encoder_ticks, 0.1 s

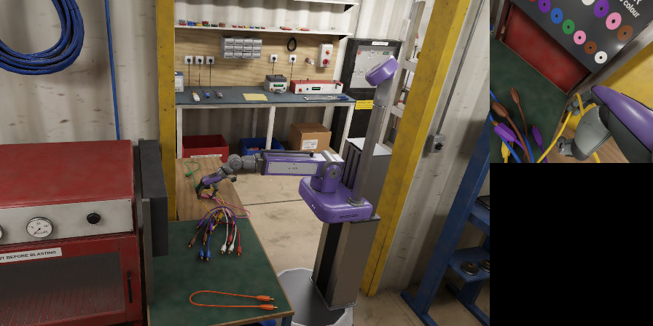R joints 6 93 11 6 -46 -8, 684 -36 169, 18 0 -98, 98 -1 18, 50, tips 15 15 122, 24 79 123, 6 80 123, -9 31 78, -19 32 70. Torso joints 703. Base. Camera 996 1495 1157, -28 -85 -45, -96 28 8
2116,3104,11,2114,1526,1960,50,15,15,122,24,79,123,6,80,123,-9,31,78,-19,32,70,703,0,0,2048

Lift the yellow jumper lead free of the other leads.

2116,3109,13,2112,1511,1961,51,15,15,122,24,80,123,6,80,123,-9,30,78,-18,32,71,703,0,0,2048
